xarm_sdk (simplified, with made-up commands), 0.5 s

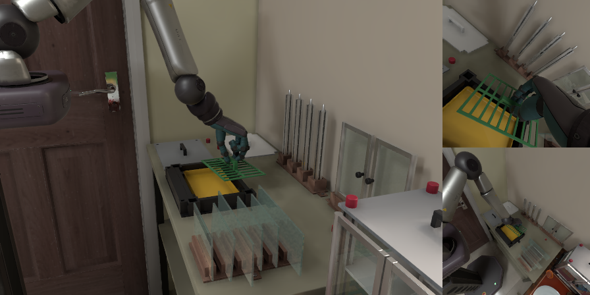R 559 -3 104, 1 0 -100, 100 6 1, 7, tips 14 37 125, 21 59 127, 4 59 125, -10 40 66, -22 39 59. Base. Camera 245 -941 506, 27 90 -35, 96 -29 -1
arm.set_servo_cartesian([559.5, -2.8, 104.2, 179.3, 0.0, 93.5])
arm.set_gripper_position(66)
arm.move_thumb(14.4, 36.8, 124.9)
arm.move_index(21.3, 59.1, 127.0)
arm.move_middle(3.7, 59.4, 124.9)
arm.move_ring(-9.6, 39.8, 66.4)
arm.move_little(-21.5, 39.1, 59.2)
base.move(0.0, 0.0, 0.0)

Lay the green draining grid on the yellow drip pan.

arm.set_servo_cartesian([502.0, 22.0, 78.7, 178.8, 0.3, 89.8])
arm.set_gripper_position(0)
arm.move_thumb(14.8, 46.3, 122.1)
arm.move_index(21.0, 54.5, 125.7)
arm.move_middle(3.7, 55.0, 122.7)
arm.move_ring(-9.7, 39.9, 66.5)
arm.move_little(-21.4, 39.1, 59.3)
base.move(-0.1, 0.0, 0.0)
